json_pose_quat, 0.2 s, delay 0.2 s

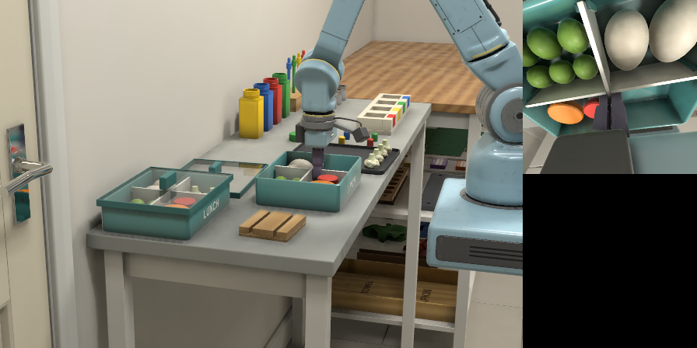R 418 57 46, -1 0 -100, -1 -100 0, 3. Base. Camera 54 1686 516, 27 -92 -28, -96 -28 0
{"arm": {"position": [0.418, 0.057, 0.046], "rotation": [0.001, 1.000, -0.007, -0.003], "gripper": 0.003}, "base": [0.000, 0.000, 0.000]}

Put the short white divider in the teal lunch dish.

{"arm": {"position": [0.418, 0.057, 0.047], "gripper": 0.018}}
